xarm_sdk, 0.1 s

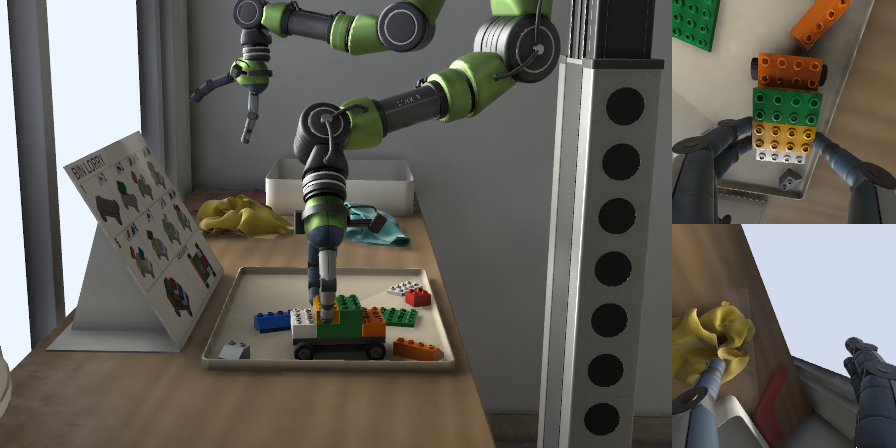R 623 -369 254, 58 -5 -81, 78 -25 57, 126, tips 0 -75 146, 12 74 147, -12 74 147. L 366 425 75, 0 -2 -100, -12 99 -2, 57, tips 0 37 145, 12 -38 146, -12 -38 146. Base. Camera 327 1616 453, 2 -98 -22, -100 -2 1
right.set_servo_cartesian([623.3, -368.6, 253.7, 144.7, -6.4, 76.6])
right.set_gripper_position(850)
right.move_thumb(0.0, -74.9, 145.6)
right.move_index(11.5, 73.7, 146.7)
right.move_middle(-11.5, 73.7, 146.7)
left.set_servo_cartesian([366.3, 424.7, 75.1, -179.0, 0.0, -173.3])
left.set_gripper_position(385)
left.move_thumb(0.0, 36.5, 144.6)
left.move_index(11.5, -37.7, 146.4)
left.move_middle(-11.5, -37.7, 146.5)
base.move(0.0, 0.0, 0.0)

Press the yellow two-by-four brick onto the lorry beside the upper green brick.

right.set_servo_cartesian([623.1, -368.9, 253.5, 144.7, -6.4, 76.6])
right.move_index(11.5, 73.6, 146.8)
right.move_middle(-11.5, 73.6, 146.8)
left.set_servo_cartesian([366.0, 424.4, 64.9, -179.1, 0.0, -173.2])
left.set_gripper_position(285)
left.move_thumb(0.0, 9.1, 137.9)
left.move_index(11.5, -13.9, 141.6)
left.move_middle(-11.5, -13.8, 141.7)
base.move(-0.1, 0.2, 0.0)
